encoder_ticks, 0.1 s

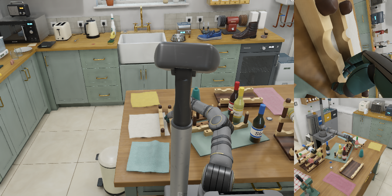R joints 23 75 56 52 -16 44 -103, 681 111 16, 48 1 -88, -3 100 -1, 18, tips 13 24 104, 20 55 105, 5 55 105. Torso joints 579. Base. Camera -539 232 908, 86 2 -51, 0 -100 -4
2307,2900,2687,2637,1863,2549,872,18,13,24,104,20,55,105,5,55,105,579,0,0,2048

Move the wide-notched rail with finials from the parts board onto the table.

2305,2904,2686,2631,1863,2551,870,4,13,28,103,20,53,104,5,54,104,579,0,0,2048
